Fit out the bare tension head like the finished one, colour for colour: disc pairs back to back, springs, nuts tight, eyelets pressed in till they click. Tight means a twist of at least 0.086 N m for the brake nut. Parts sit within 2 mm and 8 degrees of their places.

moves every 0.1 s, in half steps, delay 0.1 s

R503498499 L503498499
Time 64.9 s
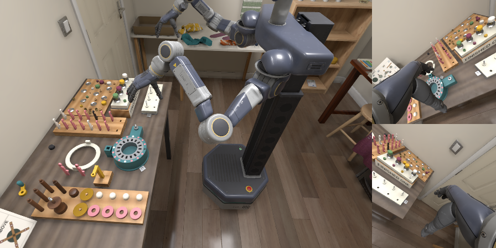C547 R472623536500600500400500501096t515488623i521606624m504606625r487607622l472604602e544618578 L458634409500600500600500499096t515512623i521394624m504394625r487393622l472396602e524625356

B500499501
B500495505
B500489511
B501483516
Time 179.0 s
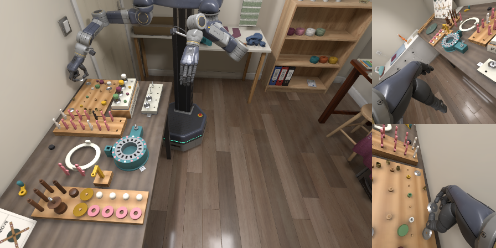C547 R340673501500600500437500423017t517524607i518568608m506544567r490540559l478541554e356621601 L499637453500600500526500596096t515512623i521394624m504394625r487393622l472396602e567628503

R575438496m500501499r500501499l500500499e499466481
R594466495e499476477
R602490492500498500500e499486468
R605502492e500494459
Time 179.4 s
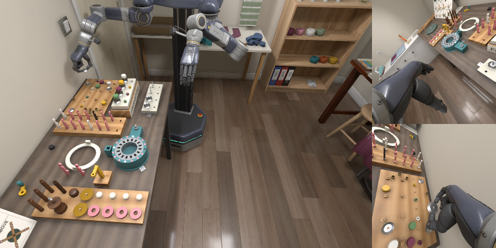C547 R355660500500600500437500422017t517524607i518568608m506544565r490542558l478541552e355613599 L499637453500600500526500596096t515512623i521394624m504394625r487393622l472396602e567628503

R605504492e501494453
R605502492500498500500e503492445
R605502492e506496435
R605502492500498500500e510496428
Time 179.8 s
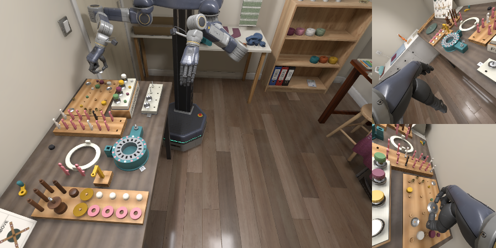C547 R378660498500600500438499421017t517524607i518568608m506545565r490542558l478541552e356611589 L499637453500600500526500596096t515512623i521394624m504394625r487393622l472396602e567628503

R606504494501498498500e519496419
R604502493501498498500e523498417
R605502492e530496412
R605502492500498500500e539494408
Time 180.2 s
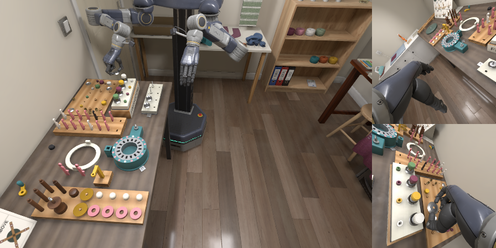C547 R401661496500600500439500420017t517524607i518568608m506545565r490542558l478541552e359610572 L499637453500600500526500596096t515512623i521394624m504394625r487393622l472396602e567628503

R604504493e549502406
R604502493500498500500e554502411
R604506493e561504415
R599520495500498500500e569514419
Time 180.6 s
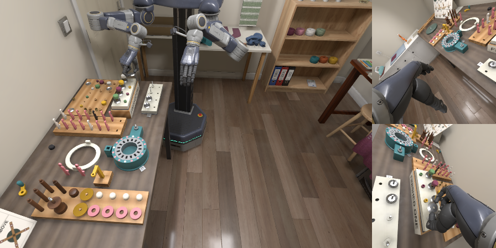C547 R424662494500600500440500420017t517524607i518568608m506545565r490542558l478541552e370610552 L499637453500600500526500596096t515512623i521394624m504394625r487393622l472396602e567628504

R590538495e564522433
R564562496501498498500e551530453
R537580500501498498500
R515570501
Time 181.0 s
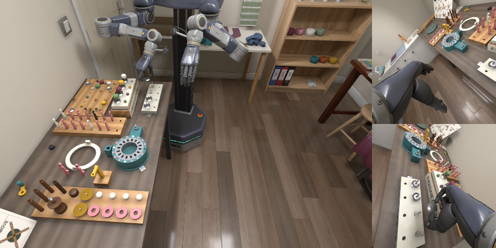C547 R443671492500600500441500419017t517524607i518568608m506545565r490542558l478541552e384614537 L499637453500600500526500596096t515512623i521394624m504394625r487393622l472396602e567628503

R503554504
R499528502
R499510502
hold
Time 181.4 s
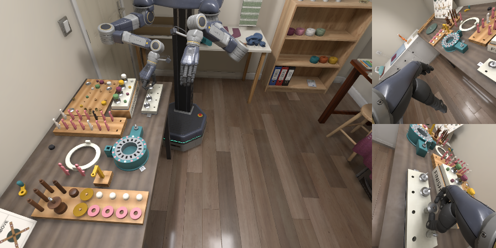C547 R445683492500600500442500419017t517524607i518568608m506545565r490542558l478541552e386621536 L499637453500600500526500596096t515512623i521394624m504394625r487393622l472396602e567628503

hold
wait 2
R499498502
R496498503
hold
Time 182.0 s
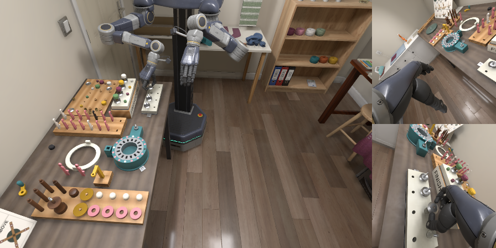C547 R445683492500600500442500419017t517524607i518568608m506545565r490542558l478541552e386622536 L499637453500600500526500596096t515512623i521394624m504394625r487393622l472396602e567628503

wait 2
R501500503
hold
R500504504
R500506504
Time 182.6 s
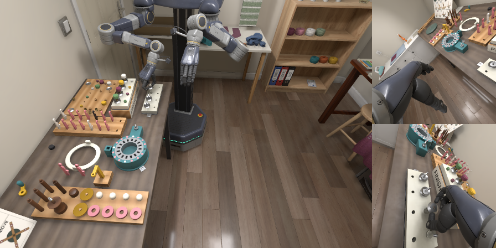C547 R444683492500600500442500419017t517524607i518568608m506545565r490542558l478541552e385622536 L499637453500600500526500596096t515512623i521394624m504394625r487393622l472396602e567628503

hold
R499502502
hold
R499498502499500502500
